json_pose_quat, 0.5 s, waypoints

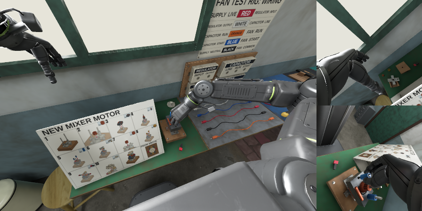R 368 -200 947, 18 2 -98, -32 95 -4, 8, tips 12 28 104, 20 48 105, 5 48 105, -8 36 47, -18 35 43. L 499 177 1219, 0 0 -100, -100 0 0, 81, tips 13 10 103, 18 -89 104, 3 -90 105, -11 -90 102, -24 -88 86. Base. Camera 128 -25 1390, 63 -20 -75, -31 -95 0
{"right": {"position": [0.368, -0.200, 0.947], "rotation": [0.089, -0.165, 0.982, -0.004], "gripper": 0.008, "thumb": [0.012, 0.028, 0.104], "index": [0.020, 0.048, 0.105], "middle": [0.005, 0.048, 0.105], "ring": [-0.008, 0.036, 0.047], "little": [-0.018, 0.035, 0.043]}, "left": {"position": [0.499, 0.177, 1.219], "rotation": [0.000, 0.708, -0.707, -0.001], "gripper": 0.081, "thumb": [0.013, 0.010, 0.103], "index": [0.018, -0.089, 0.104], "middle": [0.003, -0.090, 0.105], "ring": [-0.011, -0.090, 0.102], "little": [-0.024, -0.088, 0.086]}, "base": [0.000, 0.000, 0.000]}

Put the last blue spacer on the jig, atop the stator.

{"right": {"position": [0.369, -0.200, 0.933], "gripper": 0.000, "thumb": [0.014, 0.036, 0.102], "index": [0.019, 0.042, 0.103], "middle": [0.005, 0.045, 0.103]}}
